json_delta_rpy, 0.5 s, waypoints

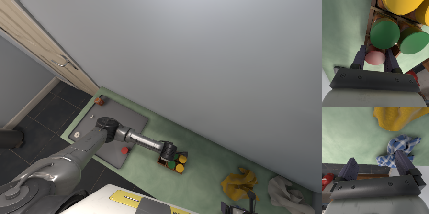R 50 -399 169, 0 0 -100, 0 -100 0, 94. L 227 -22 89, 0 0 -100, -100 4 0, 46. Base. Head 15 69. Camera 214 15 884, 35 9 -93, 26 -97 0

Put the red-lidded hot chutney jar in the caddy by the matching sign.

{"right": {"position": {"x": 0.1, "y": -0.1, "z": -0.2}}, "left": {"position": {"x": 0.0, "y": 0.1, "z": 0.0}, "rotation": {"roll": 0.0, "pitch": 0.0, "yaw": 3.4}, "grip": 0.65}, "base": {"forward": 0.0, "left": -0.1, "turn_left": 0.0}, "head": {"pan": 0.1, "tilt": 0.0}}
